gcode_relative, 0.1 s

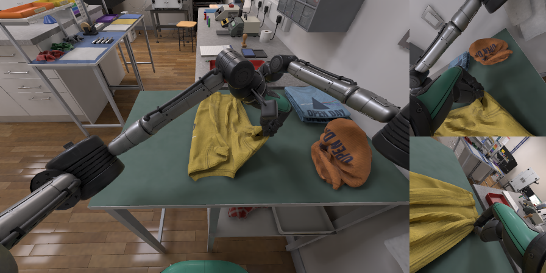R 704 -146 934, 15 3 -99, 75 65 14, 0, tips 11 46 122, 17 56 126, 4 56 127, -13 48 122, -27 50 110. L 439 -174 1004, 3 -9 -100, -28 96 -9, 0, tips 16 -41 125, 22 -52 126, 2 -47 125, -12 -47 122, -28 -49 110. Base. Head 0 42. Camera 125 0 1325, 68 0 -74, 0 -100 0

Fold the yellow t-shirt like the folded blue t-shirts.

T1 G91 G1 X0.1 Y-0.5 Z-0.5
